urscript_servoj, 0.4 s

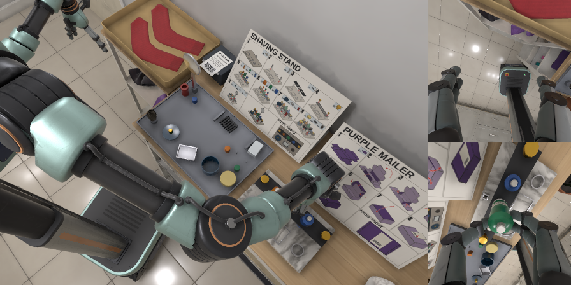R joints -16 67 65 75 -66 143, 307 -684 166, -1 0 -100, -98 -20 2, 33, tips 0 -25 145, 12 25 146, -12 25 146. L joints 14 -1 92 -1 -106 90, 491 230 189, 0 0 -100, 0 -100 0, 126, tips 0 75 145, 12 -74 147, -12 -74 147. Torso joints 918. Base. Camera 6 -569 1032, 36 20 -91, 47 -88 0
servoj([-0.2818, 1.1679, 1.1308, 1.3118, -1.1551, 2.5010]) # right
rq_move(189) # right
set_thumb([0.000, -0.025, 0.145]) # right
set_index([0.012, 0.025, 0.146]) # right
set_middle([-0.012, 0.025, 0.146]) # right
servoj([0.2494, -0.0170, 1.6049, -0.0163, -1.8546, 1.5704]) # left
rq_move(0) # left
set_thumb([0.000, 0.075, 0.145]) # left
set_index([0.012, -0.074, 0.147]) # left
set_middle([-0.012, -0.074, 0.147]) # left
set_torso([0.918])
set_base([0.000, 0.000, 0.0000])

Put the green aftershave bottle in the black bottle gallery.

servoj([-0.2335, 1.1185, 1.0926, 1.2567, -1.1657, 2.4776]) # right
rq_move(219) # right
set_thumb([0.000, 0.001, 0.134]) # right
set_index([0.012, 0.003, 0.139]) # right
set_middle([-0.012, 0.005, 0.139]) # right
set_base([0.000, 0.000, 0.0005])
